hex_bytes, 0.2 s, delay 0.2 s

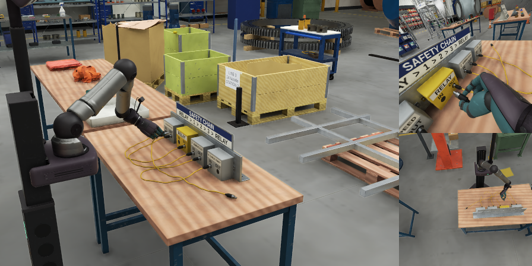R -201 804 2036, 51 69 51, 67 5 -74, 3, tips 15 35 124, 16 63 125, 6 45 63, -10 43 56, -22 42 51. Base. Camera 915, 0 37 93, 100 0 0

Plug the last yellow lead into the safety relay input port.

8128178CF7E97A67E4FFF7FF8337E480B7CA7E6800800800800800800800800800800800800
